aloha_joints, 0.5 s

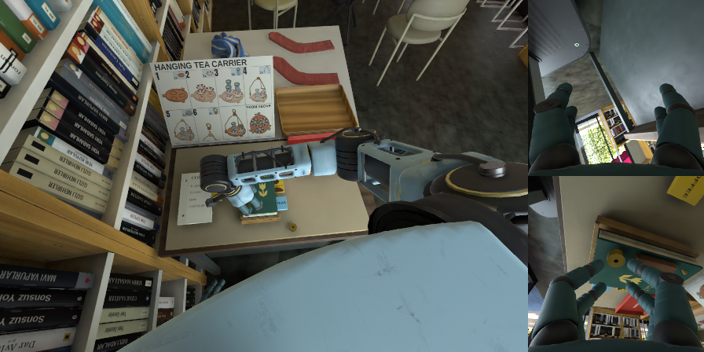R joints 45 24 -81 95 42 -102 72, 381 -125 891, -1 -34 -94, 100 -5 1, 30, tips 18 -23 131, 19 23 131, -19 22 130, -19 -22 131. L joints -21 -1 4 53 -103 48 -86, 184 86 649, 24 -71 -66, 88 -12 46, 112, tips 19 66 131, 19 -66 131, -19 -66 131, -19 66 131. Torso joints 846. Base. Head -27 60. Camera 111 -30 1529, 44 -23 -87, -46 -89 0
[-0.373, -0.020, 0.065, 0.917, -1.801, 0.846, -1.493, 1.00, 0.019, 0.066, 0.131, 0.019, -0.066, 0.131, -0.019, -0.066, 0.131, -0.019, 0.066, 0.131, 0.782, 0.425, -1.405, 1.657, 0.734, -1.783, 1.263, 0.26, 0.018, -0.023, 0.131, 0.019, 0.023, 0.131, -0.019, 0.022, 0.130, -0.019, -0.022, 0.131, 0.846, 0.000, 0.000, 0.000, -0.475, 1.051]

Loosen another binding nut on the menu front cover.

[-0.371, -0.020, 0.066, 0.911, -1.798, 0.847, -1.498, 1.00, 0.019, 0.066, 0.131, 0.019, -0.066, 0.131, -0.019, -0.066, 0.131, -0.019, 0.066, 0.131, 0.565, 0.376, -0.988, 1.516, 0.875, -1.833, 2.238, 0.27, 0.018, -0.023, 0.131, 0.019, 0.023, 0.132, -0.019, 0.022, 0.131, -0.019, -0.022, 0.131, 0.847, 0.000, 0.000, 0.000, -0.474, 1.049]
